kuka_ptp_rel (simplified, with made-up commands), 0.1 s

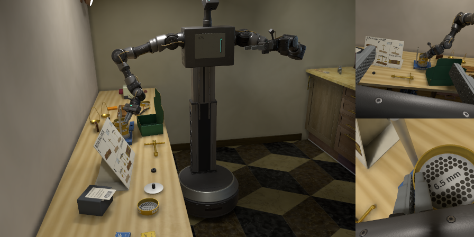R joints -5 80 -60 111 28 -53 -80, 357 -609 944, 58 -46 -67, -64 -77 -2, 4. L joints 56 62 -39 120 -32 36 -105, 454 170 1387, 1 -100 -7, -99 -1 -13, 110. Torso joints 923. Base. Camera 2246 -492 1637, -93 11 -35, 13 99 -3

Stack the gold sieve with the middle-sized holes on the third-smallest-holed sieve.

R: PTP_REL {A1 0.08, A2 -0.34, A3 0.01, A4 -0.44, A5 -0.06, A6 0.17, A7 -0.09}
R: GRIP(0.0)
